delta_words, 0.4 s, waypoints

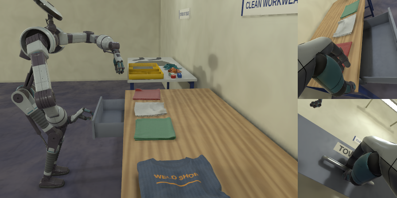R -452 741 1953, 92 38 9, 38 -93 2, 0, tips 22 52 153, 29 66 153, 6 63 153. L -277 436 2319, 1 100 -3, -54 3 84, 42, tips 22 -27 153, 30 -90 154, 6 -89 154. Base. Camera 1417, 0 29 96, 100 0 0

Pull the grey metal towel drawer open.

R left 39 up 4 near 4 tipaway 0t503525490i500486494m500496498 L left 1 close 1t500500500i500500500m500500500 B500500500
